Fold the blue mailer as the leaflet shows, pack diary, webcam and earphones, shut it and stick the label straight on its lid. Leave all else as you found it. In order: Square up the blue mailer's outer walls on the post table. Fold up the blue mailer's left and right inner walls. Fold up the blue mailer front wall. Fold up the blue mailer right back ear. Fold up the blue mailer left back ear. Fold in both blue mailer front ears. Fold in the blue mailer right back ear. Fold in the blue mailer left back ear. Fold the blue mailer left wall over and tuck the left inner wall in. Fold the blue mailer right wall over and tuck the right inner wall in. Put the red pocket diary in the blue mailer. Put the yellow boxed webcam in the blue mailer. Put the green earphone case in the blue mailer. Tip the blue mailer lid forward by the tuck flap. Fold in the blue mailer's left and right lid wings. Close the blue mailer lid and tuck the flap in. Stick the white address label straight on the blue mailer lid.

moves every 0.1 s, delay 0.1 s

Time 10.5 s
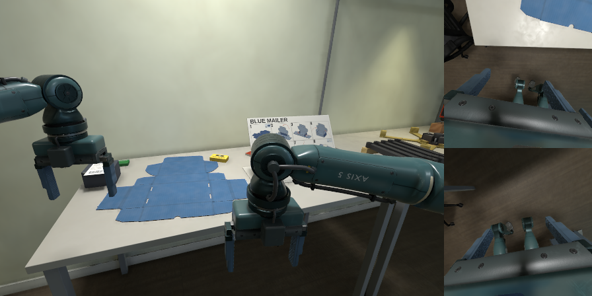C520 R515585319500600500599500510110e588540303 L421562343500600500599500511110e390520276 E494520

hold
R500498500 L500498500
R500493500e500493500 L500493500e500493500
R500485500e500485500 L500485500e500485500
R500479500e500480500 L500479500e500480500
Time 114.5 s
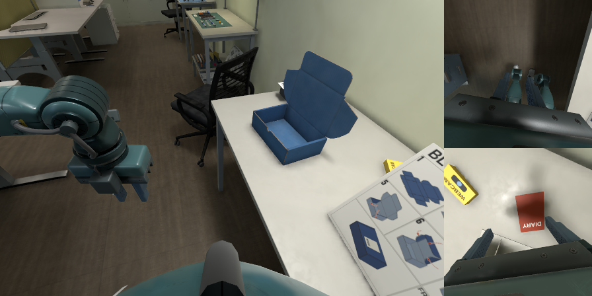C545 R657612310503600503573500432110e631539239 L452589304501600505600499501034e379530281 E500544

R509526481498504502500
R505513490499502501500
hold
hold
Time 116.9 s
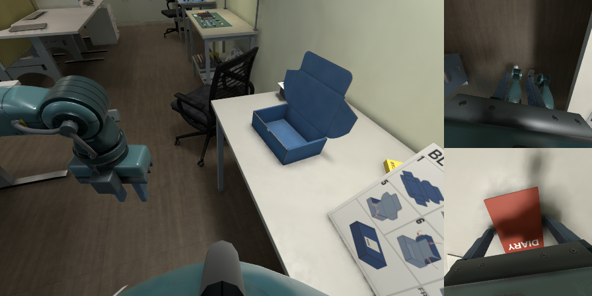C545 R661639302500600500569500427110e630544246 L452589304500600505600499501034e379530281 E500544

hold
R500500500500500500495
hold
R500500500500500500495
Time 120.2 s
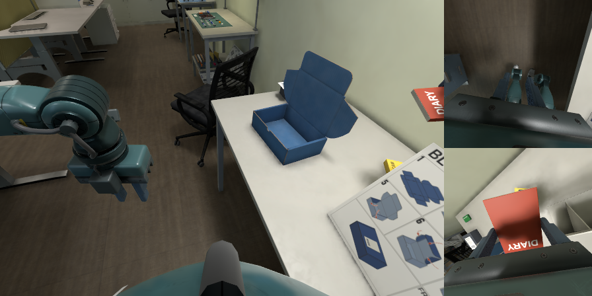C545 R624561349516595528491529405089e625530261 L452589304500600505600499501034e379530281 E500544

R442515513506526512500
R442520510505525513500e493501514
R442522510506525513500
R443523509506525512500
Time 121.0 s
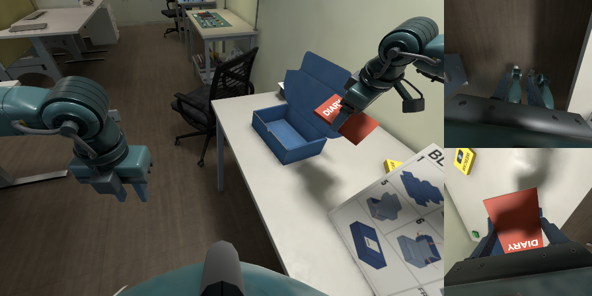C545 R575582358506595530420522445089e616533278 L452589304500600505600499501034e380530281 E500544

R494559489485515507500e490515513
R503558487484511505500e491516510
R505546489486508503500
R504532492490505502500
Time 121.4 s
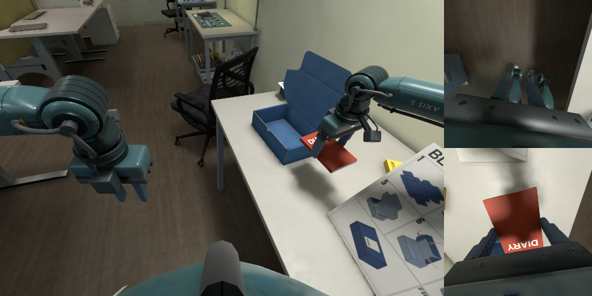C545 R573607353501600507408504460089e611541284 L452589304500600505600499501034e379530280 E500544

R502517495495502501500
hold
R500499500500500500500
hold
hold
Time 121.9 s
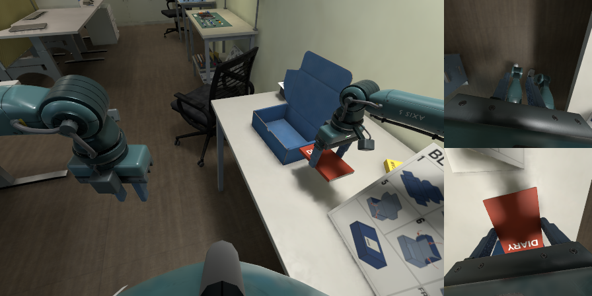C545 R574614351500600500407500463089e609544286 L452589304500600505600499501034e379530281 E500544

B507502500
B519505500
R500500502 B532508500
B542511500
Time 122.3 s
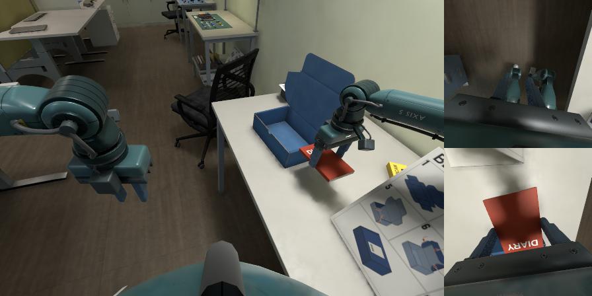C544 R574613352500600501407500463089e609544285 L452589305500600505600500501034e380530279 E500544

B551514499
B556516499
B558516499
B557515500
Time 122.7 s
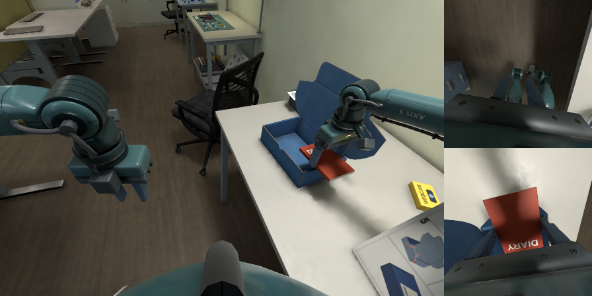C545 R574613351500600500407500463089e610544283 L452589304500600505600499501034e380530277 E500544

B554514500
B547512499
B537510499
B525507500
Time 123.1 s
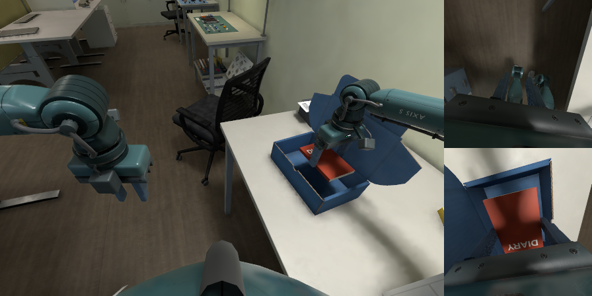C545 R574614351500600500407500463089e609544286 L452589304501600505600499501034e380530280 E500544

B512504500
hold
hold
hold
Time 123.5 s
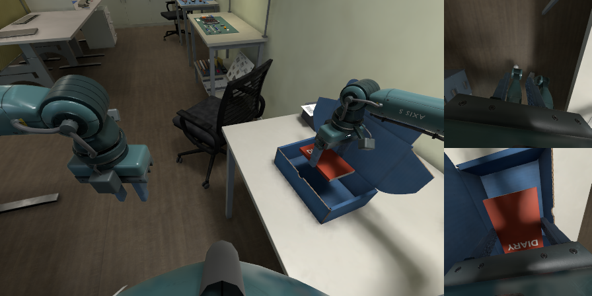C545 R574613351500600500407500463089e609544286 L452589304501600505600499501034e379530281 E500544

hold
hold
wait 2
R500500499
R500501498
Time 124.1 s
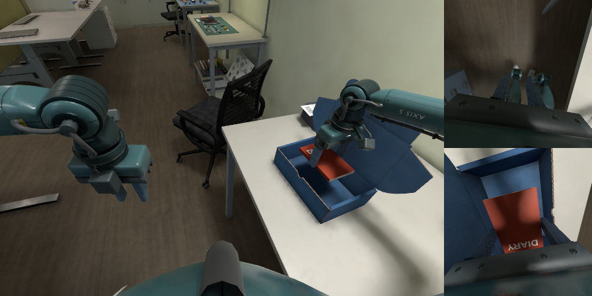C545 R574613351500600500407500463089e609544286 L452589304500600505600499501034e379530281 E500544

hold
hold
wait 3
R501500499
hold
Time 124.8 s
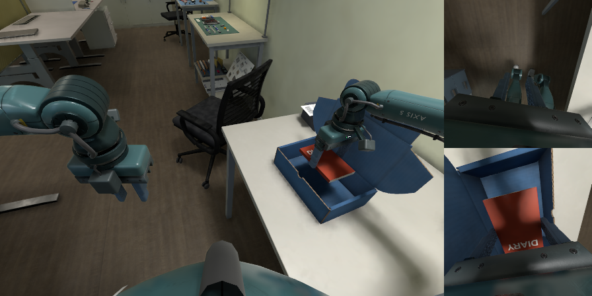C545 R574614351500600500407500463089e609544286 L452589304500600505600499501034e379530280 E500544

hold
hold
R499508500
R499517500
R499527500
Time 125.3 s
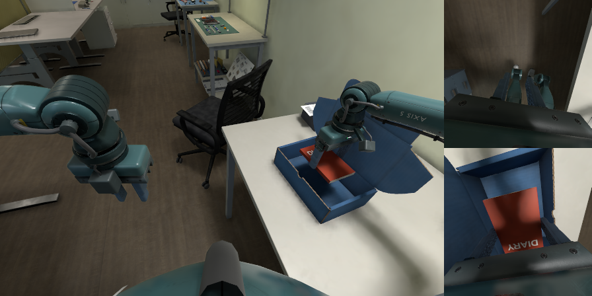C545 R574615351500600500407500463089e609545286 L452589304500600505600499501034e379530281 E500544

R499534501
R498536501
R499534500
R499527500
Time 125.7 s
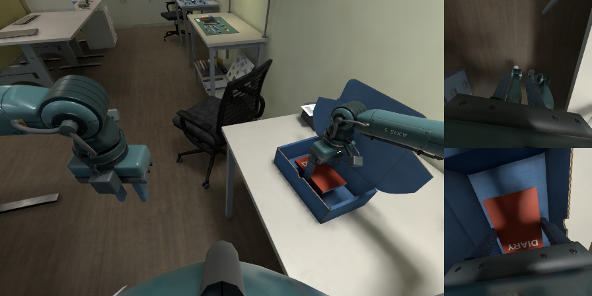C545 R574627351500600500407500463089e607551287 L452589304500600505600499501034e379530280 E500544

R499518500
R500511500
R500507500
R500503500
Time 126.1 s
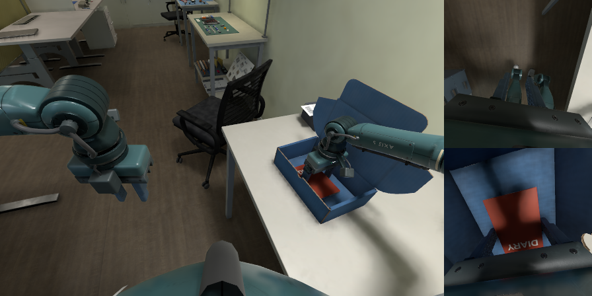C545 R573638351500600500407500463089e604555288 L452589304500600505600499501034e379530280 E500544

hold
hold
R500503500500500500513
R500502500
hold
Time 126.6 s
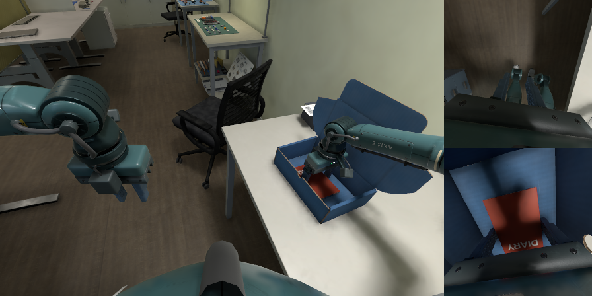C545 R573639351500600500407500463093e604556288 L452589304501600505600499501034e380530281 E500544

hold
hold
hold
hold
R500486500500500500487
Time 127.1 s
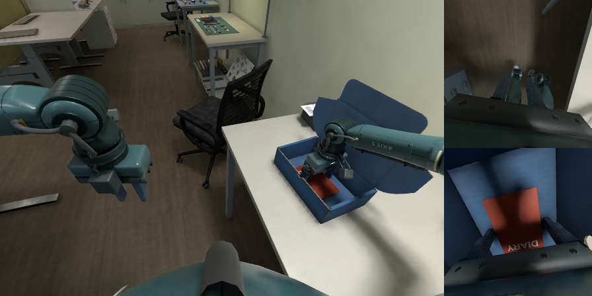C545 R573639351500600500407500463102e604556288 L452589304500600505600499501034e379530281 E500544

R500472500
R500457500
R501446498501500500500
R502442494504501499500
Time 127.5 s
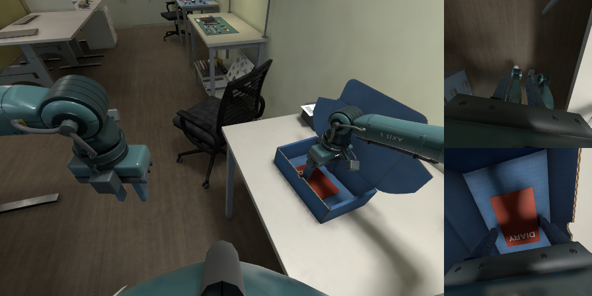C545 R573631351500600500407500463089e607551287 L452589304500600505600499501034e379530281 E500544

R503443489507501498500e520474481
R504443486509501498500e520475478
R505444484510501497500
R506444484511502497500
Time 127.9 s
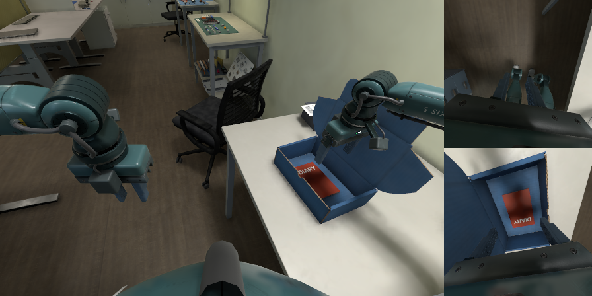C545 R575602347502599511407506465089e616540279 L452589304501600505600499501034e379530280 E500544

R506445483511502497500
R505444483511501497500
R505444484511501497500
R506444484510502497500
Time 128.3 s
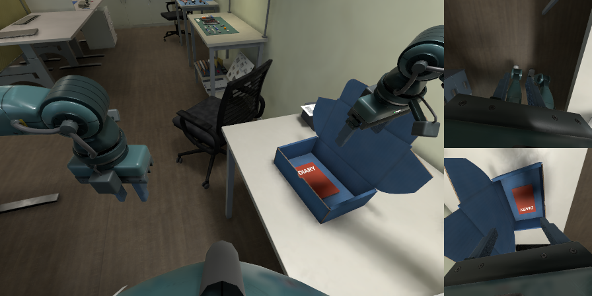C545 R577580340507596526406515468089e622533267 L452589304501600505600499501034e379530281 E500544

R507444484510502498500
R511444487510503498500e505486484
R518448493508504498500
R531463506502508501500
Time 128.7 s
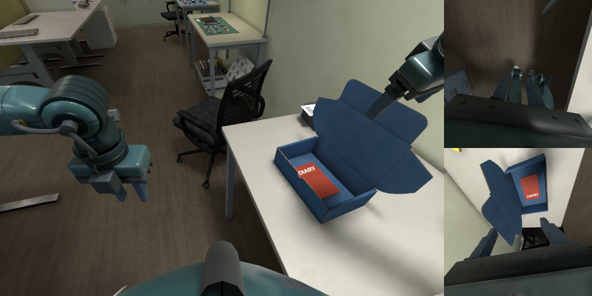C545 R580554333511590542406524474089e625528260 L452589304501600505600499501034e379530280 E500544

R541482520496511504500
R545500529493512505500
R544514532490511506500
R545523529489511506500
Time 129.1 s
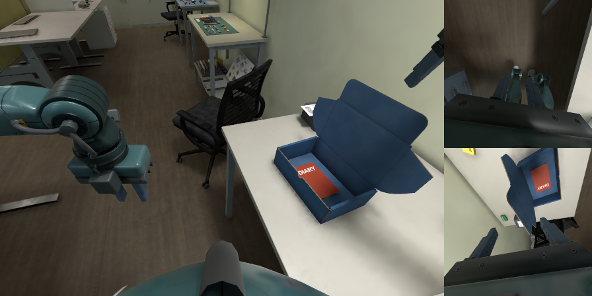C545 R597541339514591539403520489089e624526261 L452589304500600505600499501034e379530280 E500544

R545529523490511506500
R544535511491511505500
R543540499492510505500
R538543487494509504500
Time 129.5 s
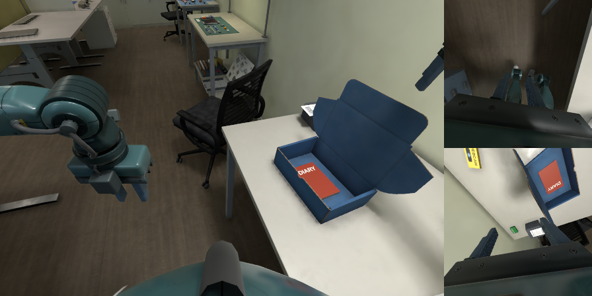C545 R614551348510597523401510501089e622527267 L452589304500600505600499501034e379530280 E500544

R534544477496508502500
R530543471497506502500
R528542469497505502500
R527542469497505502500
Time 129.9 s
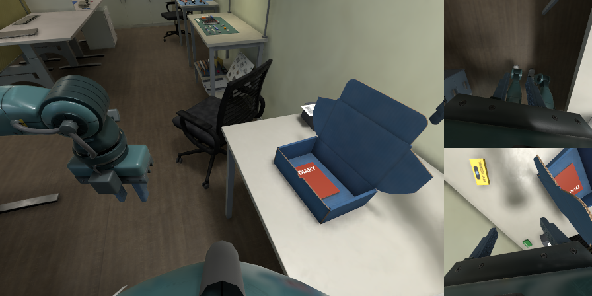C545 R632572340507599513401505515089e626534259 L452589304501600505600499501034e379530280 E500544

R528543469497506502500
R528543468497506502500
R527542468497506502500
R527541469497505502500
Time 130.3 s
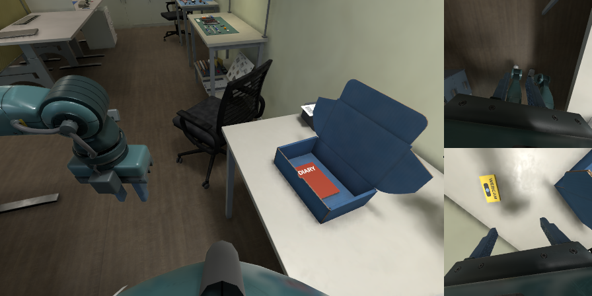C545 R645591326505600507403503523089e630538247 L452589304501600505600499501034e379530280 E500544

R528542469497505502500
R528542469497506502500
R527540470497506502500
R522532475498504502500
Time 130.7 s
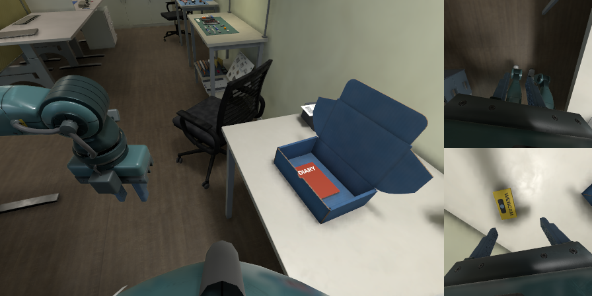C545 R656608313502600503405501530089e631540241 L452589304501600505600499501034e379530280 E500544

R515523483499503501500
R507512491
R502503498
hold
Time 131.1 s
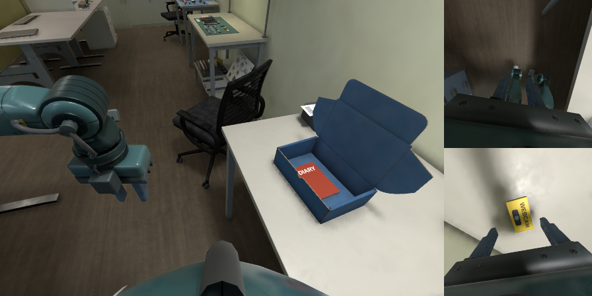C545 R664621304500600500407500536089e631541241 L452589304500600505600499501034e379530280 E500544

hold
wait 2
R498508501500499500484
R497518502500498500500
R497525503500498500500
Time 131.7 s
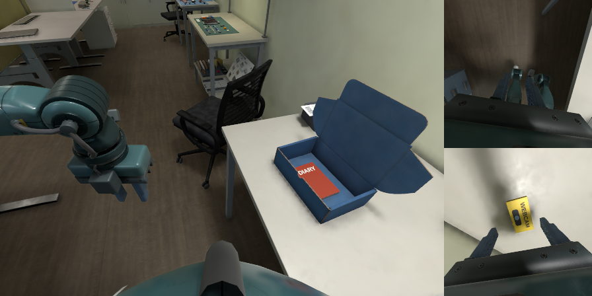C545 R664622304500600500406500535084e631541241 L452589304501600505600499501034e380530281 E500544

R497528503500498500500
R498526501e498505512
R499521500e498504511
R500515501
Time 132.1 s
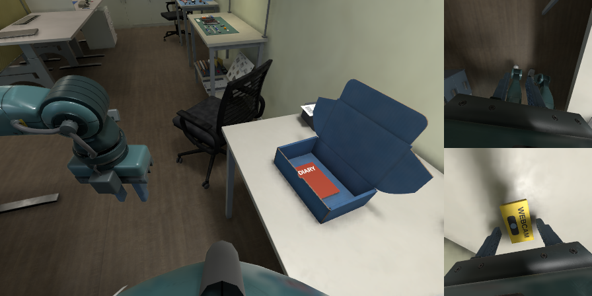C545 R663633305500600500405500532073e630544246 L452589304500600505600499501034e379530281 E500544

R500511500
hold
R500501500
hold
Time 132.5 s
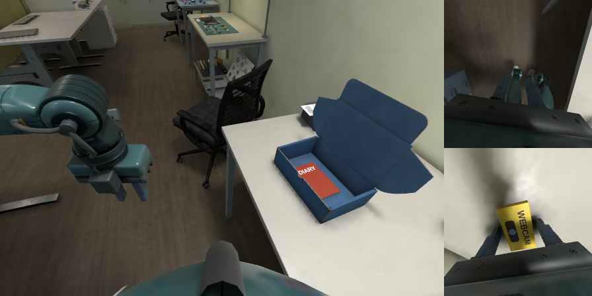C545 R662639305500600500405500532073e629546249 L452589304500600505600499501034e379530280 E500544

hold
R500500500500500500497
hold
hold
R500500500500500500497
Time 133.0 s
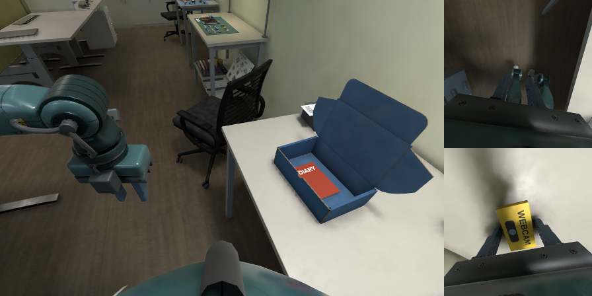C545 R663639305500600500405500533070e629546249 L452589304500600505600499501034e379530280 E500544

hold
R500500500500500500497
hold
R500500500500500500497
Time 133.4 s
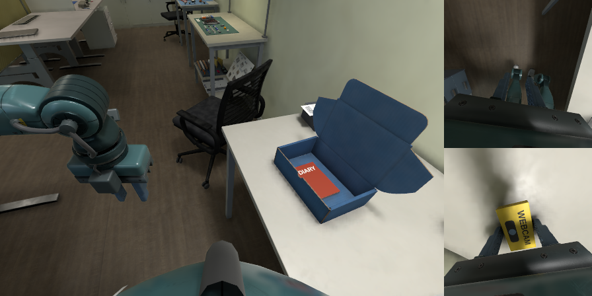C545 R663639305500600500405500533064e629546249 L452589304500600505600499501034e379530280 E500544

hold
R500500500500500500497
hold
R500500500500500500497
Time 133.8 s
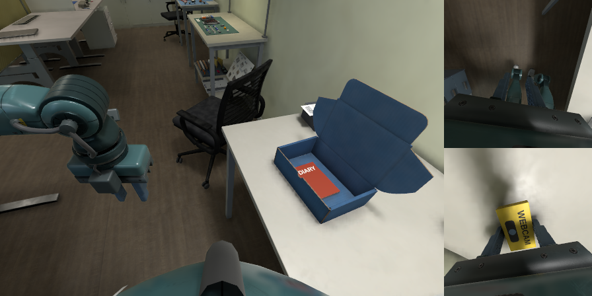C545 R662639305500600500405500533058e629546249 L452589304500600505600499501034e379530280 E500544

hold
R500500500500500500497
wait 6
R500487500
R500473501500498500500
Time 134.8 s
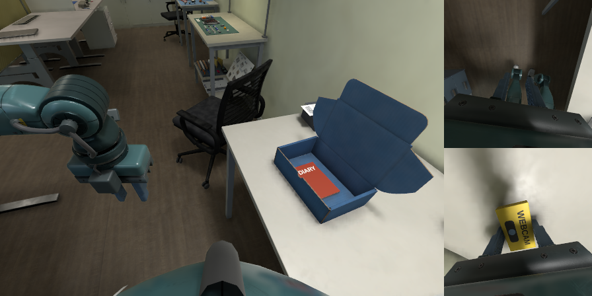C545 R662639305500600500405500533055e629546249 L452589304500600505600499501034e379530280 E500544

R497458506500490498500
R494447513499482496500
R493443518499476495500
R493445520499473495500
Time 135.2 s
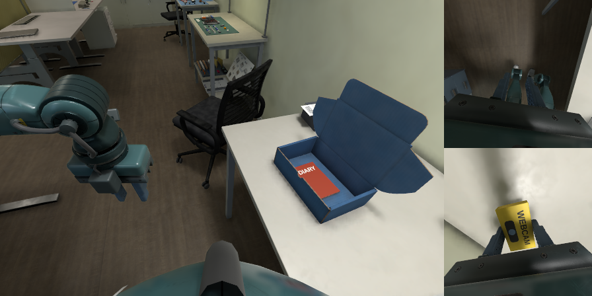C545 R661621308503600500402503518055e630541243 L452589304500600505600499501034e379530281 E500544

R493446520499472495500
R492445521499471495500
R491445522499471495500
R492446522500472494500
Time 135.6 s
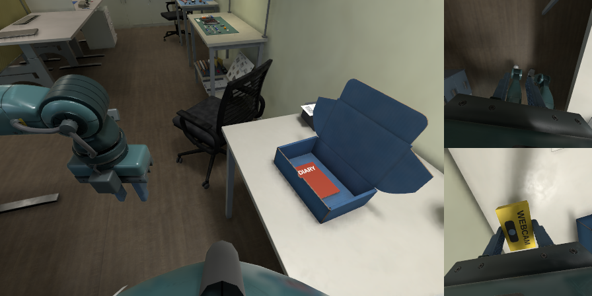C545 R658600316510599501402510481055e630539244 L452589304500600505600500501034e379530281 E500544

R492446522500472494500
R491445521499472495500e495487519
R491445522499471495500e494484522
R492445522499471494500e492482523
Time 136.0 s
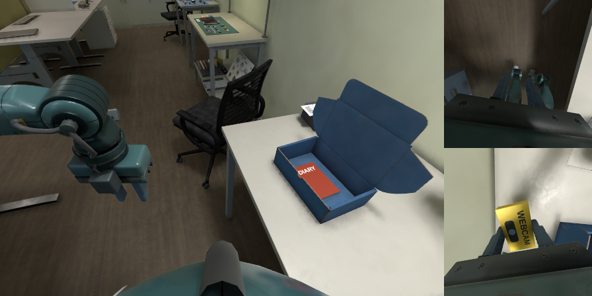C545 R654572327517598508424518437055e629535250 L452589304500600505600500501034e379530281 E500544

R491445522499472494500
R491445522500472494500
R490446522500471494500
R487446521500471494500
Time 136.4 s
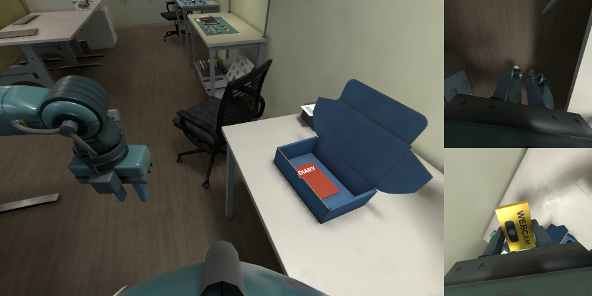C545 R651550335521597514455522413055e625526261 L452589304500600505600500501034e379530281 E500544

R478450518504471492500
R468458514508472491500
R462477505511480492500
R459495497513487494500
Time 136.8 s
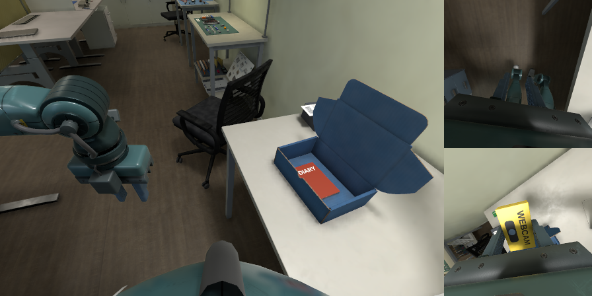C545 R641526344522593530505530405055e620518266 L452589304500600505600499501034e380530280 E500544

R457507492514492495500
R453516487516496496500
R450522484517499498500
R450524483517499498500
